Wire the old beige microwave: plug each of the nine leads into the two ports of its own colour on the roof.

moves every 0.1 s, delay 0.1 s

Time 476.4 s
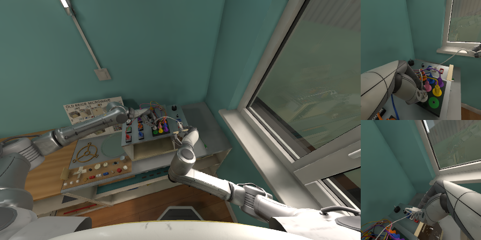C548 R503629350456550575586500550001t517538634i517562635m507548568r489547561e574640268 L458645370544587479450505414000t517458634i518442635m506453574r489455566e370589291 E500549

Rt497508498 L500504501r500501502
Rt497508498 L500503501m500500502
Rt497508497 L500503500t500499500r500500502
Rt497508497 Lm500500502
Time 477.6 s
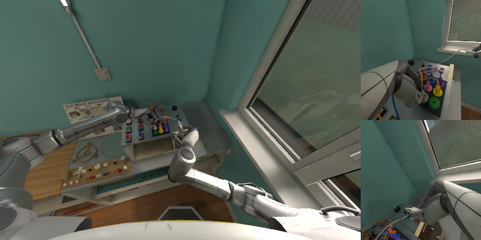C549 R504629349457550575586500550001t517538634i517562635m507548568r489547561e575640266 L459645369543587478450503414013t515470634i517429635m506453580r489457571e371589289 E500549

Rt497508498 Lt499504500
Rt497508498 L502496498
Rt497508498 L501493499
R500499499501501500500t497508497 L501485499t500499500
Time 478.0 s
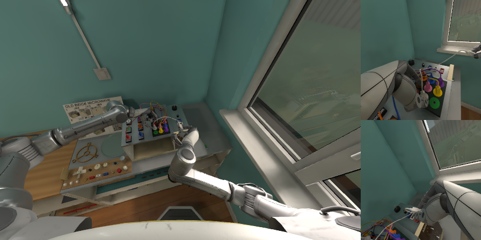C549 R504629348457550575586500550001t517538634i517562635m507548568r489547561e575640266 L459644369543587478450503414022t514476634i517423635m507453580r489457571e370588289 E500549

R498499499503501500500t497508497 L501477499
R495499498507502500500t497508497 L502471497499499500500
R492498498510503500500t497508498 L504471496497497500500e496484505
R491498498512504499500t497508498 L507476494493494499500
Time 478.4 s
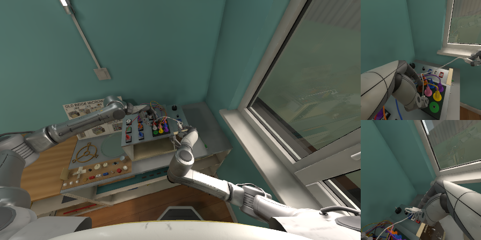C549 R501628348459543580588495547001t517538634i517562635m507548568r489547561e573641266 L459633368544587477452502412022t514476634i517423635m507453580r489457571e368582290 E500549

R490498499513504499500t497508498e492499506 L509482492490491499500
R490499499513504499500t497508498e492499507 L511486490488488498500
R491498499513504500500t497508497e491499507 L512488489486488498500
R493498498510503500500t497508497 L512489488486488498500
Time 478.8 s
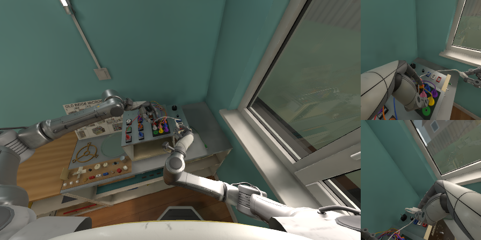C549 R498627349465530589590486541001t517538634i517562635m507548568r489547561e569640268 L463627365549582471464489407022t514476634i517423635m507453580r489457571e368581291 E500549

R495498498506502500500t497508497 L511488488486488499500
Rt497508498 L512489488486487499500
R500499499501500500500t497508498 L512489489486487498500
Rt497508498 L512489488486488498500
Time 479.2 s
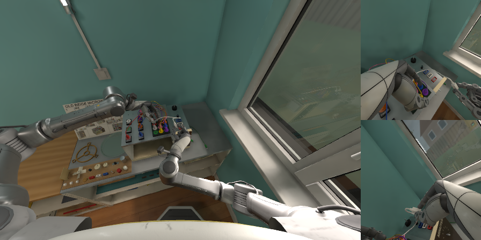C549 R496626349467523592591483537001t517538634i517562635m507548568r489547561e567640268 L468622360557574465481470406022t514476634i517423635m507453580r489457571e369580293 E500549

Rt497508497 L512489488486488498500
Rt497508497 L512489488486488498500
Rt497508497 L512490488486488498500
Rt497508498 L513494491486488499500
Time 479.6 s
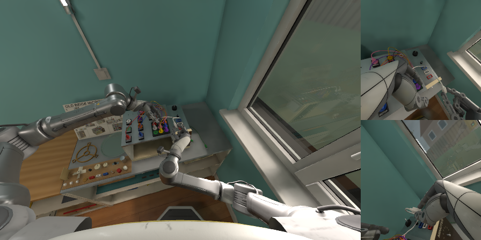C549 R495626349467522592591483537001t517538634i517562635m507548568r489547561e567640268 L473617356566565462497452413022t514476634i517423635m507453580r489457571e370579294 E500549

Rt497508498 L514500494486488499500
Rt497508498 L516507498487488499500
Rt497508498 L517511501488489498500
Rt497508497 L514511502490492499500
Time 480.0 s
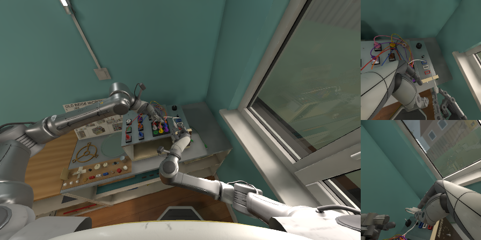C549 R495626349467522592591483537001t517538634i517562635m507548568r489547561e567640269 L479618354574555462510435425022t514476634i517423635m507453580r489457571e374583298 E500549

Rt497508497 L510507501494495499500
Rt497508497 L506503500497497500500
Rt497508498
Rt497508498
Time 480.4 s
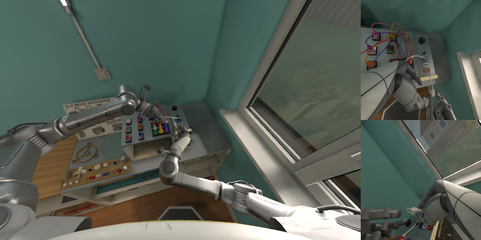C549 R495626349467522592591483537001t517538634i517562635m507548568r489547561e567640268 L482621355578551463515429432022t514476634i517423635m507453580r489457571e377585299 E500549

Rt497508498
Rt497508497 Lt500498500i499501500
Rt497508497 L504500499t501495500i500505500
Rt497508497 L507501498
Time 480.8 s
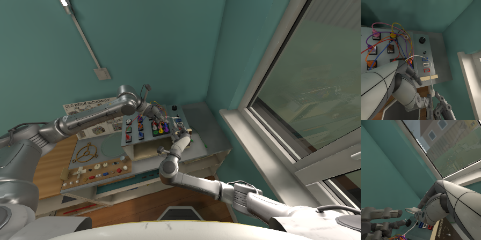C549 R495626349467522592591483537001t517538634i517562635m507548568r489547561e567640268 L482621355578551463515429431020t514475634i516423635m507453580r489457571e377585300 E500549

Rt497508498 L513503497t501492499i501507499m500500499r500500499
Rt497508498 L517505497t500499500i500501500m500500501r500499500
Rt497508498 L519505498i499500500
Rt497508498 L517504498m500500501
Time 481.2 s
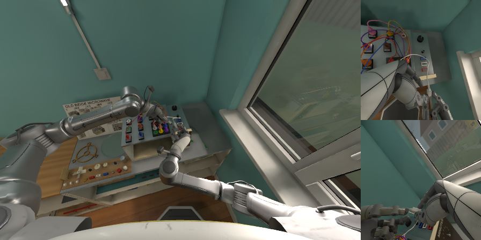C549 R495626349467522592591483537001t517538634i517562635m507548568r489547561e567640268 L488623355577551463515429431012t515469634i517428635m507453580r489456571e381588302 E500549

Rt497508497 L513503498
Rt497508497 L508501498r500501500
Rt497508497
Rt497508498
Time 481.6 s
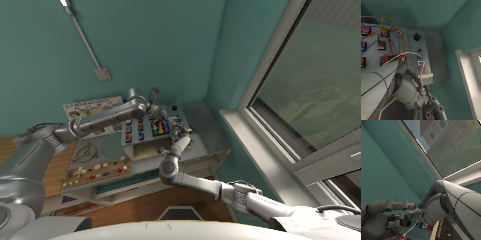C549 R495626349467522592591483537001t517538634i517562635m507548568r489547561e567640268 L492624354577551463515429431014t515471634i516427635m507453581r489456571e383589303 E500549

Rt497508498
Rt497508498
Rt497508497i501494498 Lt500498500i500501500
Rt497508497 Lt501495500i500505500
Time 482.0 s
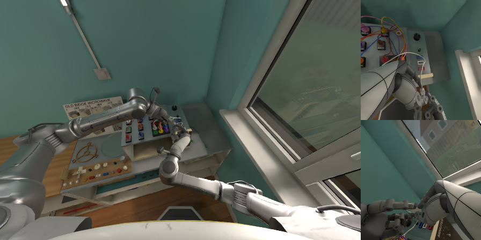C549 R495626349467522592591483537001t517538634i517562635m507548568r489547561e567640268 L492624354577551463515429431014t515471634i516427635m507453581r489457571e383589303 E500549

Rt497508497 Lt501495500
Rt497507498 Lt501495500i501505500
Rt497507498i501493498 Lt501496500i501505500
Rt497507498 Lt501496500i501505500
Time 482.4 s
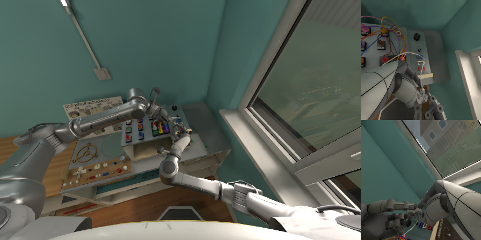C549 R495626349467522592591483537001t517539634i517563635m507548569r489547561e567640268 L492624354577551463515429431006t516465634i517433636m507453581r489457571e383589303 E500549

Rt497507498 Lt501496500i500505500
Rt497508498 Lt501496500i500505500
Rt497508498 Lt501491497i501510497m500500498r500500499
Rt497508498 Lt502480492i504520491m500500496r500500497
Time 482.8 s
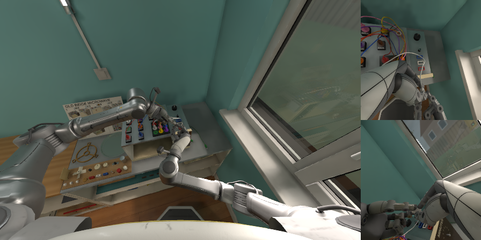C549 R495626349467522592591483537001t517539634i517563635m507548569r489547561e567640268 L492624354577551463515429431000t516462635i517437636m507453580r489457571e383589303 E500549

Rt497507498 Lt503473488i505526487
Rt497507498 Lt503472487i505525487m500500497r500500497
Rt497508498 Lt503472487i504526487m500500497r500500497
Rt497508497 Lt503472488m500500497r500500497
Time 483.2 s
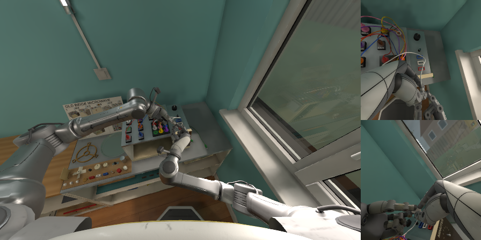C549 R495626349467522592591483537001t517538634i517562635m507548569r489547561e567640268 L492624354577551463515429431000t517460634i517439635m507453576r489457568e383589303 E500549

Rt497508497 Lt503473488m500500497r500500497
Rt497508497 Lt503472488m500500497r500499497
Rt497507498 Lt503472487m500500497r500499497
Rt497507498 Lt503472487m500500497r500499497
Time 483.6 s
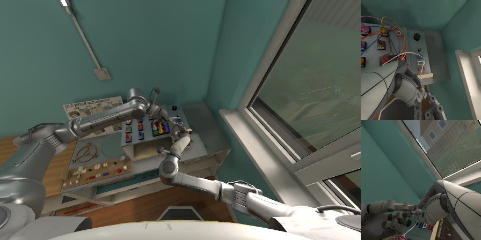C549 R495626349467522592591483537001t517539634i517563635m507548569r489547561e567640268 L492624354577551463515429431000t517461634i517439635m507453573r489456564e383589303 E500549

Rt497507498 Lt503472488m500500497
Rt498506498i501495498 Lt502472488m500500497r500499498
Rt499502499i500498499 Lt502473488m500499497
Rt500499500i500501500 Lt502472488r500498499
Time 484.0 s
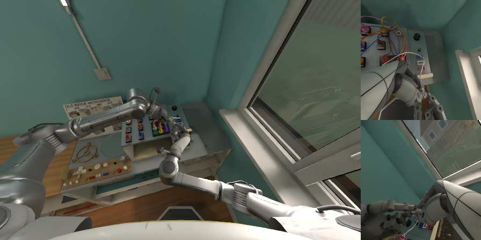C549 R495626349467522592591483537001t517538634i517563635m507548569r489547561e567640268 L492624354577551463515429431000t517460634i517439635m507452569r489455561e383589303 E500549

Lt502472488
Rt500499500i500501500 Lt502472488
Rt500499500i500501500 Lt502472488
Rt500497500i500503500 Lt502472488
Rt499496500i499504500 Lt502472488
Rm500500502r500498504 Lt502472488
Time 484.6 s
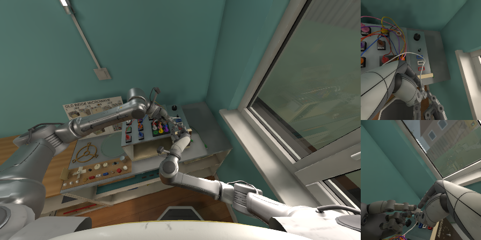C549 R495626349467522592591483537007t516534634i517566635m507548569r489547561e567640268 L492624354577551463515429431000t517460634i517439635m507451568r489454560e383589303 E500549

Rm500498507r500498506 Lt502472488
Rt500499500i500502500m500499505r500498507 Lt502472488
R502499498m500497505r500499505 Lt502472488
R502499497m500499504r500499504 Lt502472488
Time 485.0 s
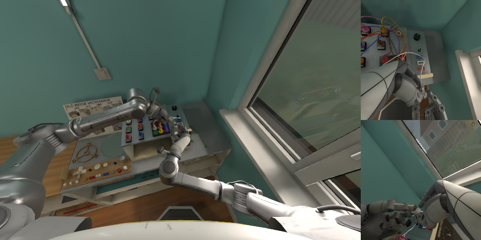C549 R496626349467522592591483537009t516532634i517569635m507547574r489544569e567640268 L492624354577551463515429431000t517460634i517439635m507451568r489454560e383589303 E500549

R503498494 Lt502472488
R505497490 L500499498501501500500t502472488i505527487
R508497487497499500500m499501502r500500501 L495498497504502501500t502472488
R510498488494498501500 L490496496507503502500t502472488
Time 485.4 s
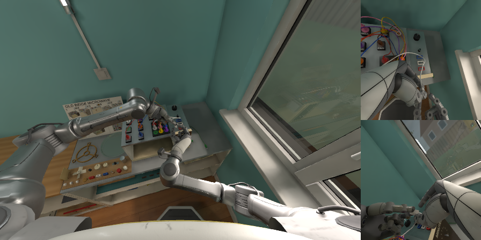C549 R497626345466524591591484538009t516532634i517570635m507546578r489543571e569641266 L491624354577553463514430430000t517460634i518439635m507451568r489454560e382589302 E500549

R511500493490497501500 L488493494510505504500t502472488
R513502499487496501500m500501502e511499497 L487491494513507505500t502472488
R514503503485495501500e511498500 L490489495515508505500t502473488
R513503503485495501500e509498500 L493488496516508505500t502473488
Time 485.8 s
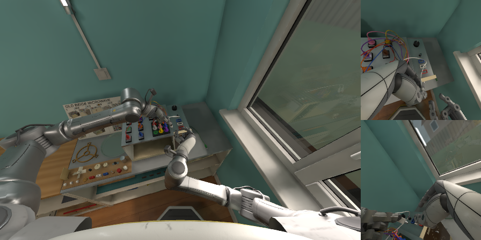C549 R502627345461539583589492546010t516532634i517570635m507547580r489543571e574641264 L485621353570564467511445417000t517460634i518439635m507451568r489454560e377586300 E500549

R510502502488496501500e505499501 L495487496516509505500t502472488
R507501500492497500500 L495487496515508505500t502472488
R504500499495499500500 L496488496515508505500t502472488
L496488496515508506500t502473488
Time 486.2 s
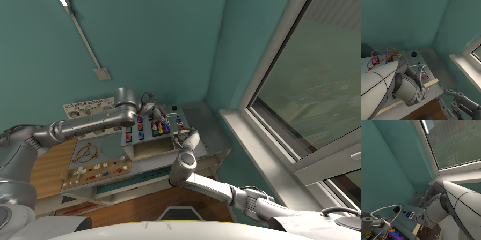C549 R504629345456550575586500550010t516532634i517570635m507547580r489543571e575641263 L482616352561575476504467406000t517460634i518439635m507451568r489454560e374583297 E500549

R501499499500500500500 L495488496515508506500t502473488
L495488496516508505500t502473488
L496488496515508505500t502472488
L496489496514508505500t502472488
